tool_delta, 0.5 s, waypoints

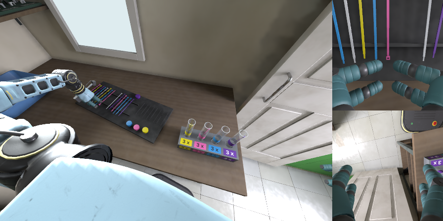R 467 314 5, 0 100 0, -90 0 44, 112, tips 19 -66 131, 19 66 131, -19 66 131, -19 -66 131. L -433 527 434, 6 99 11, 89 0 -46, 13, tips 19 15 109, 19 -15 109, -19 -15 109, -19 14 109. Base. Head 26 53. Camera 565, 0 80 59, 100 0 0

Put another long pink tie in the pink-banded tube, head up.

R500500500500500500500 L498501525501500499501t500500500i500500500m500500500r500500500 B500500500
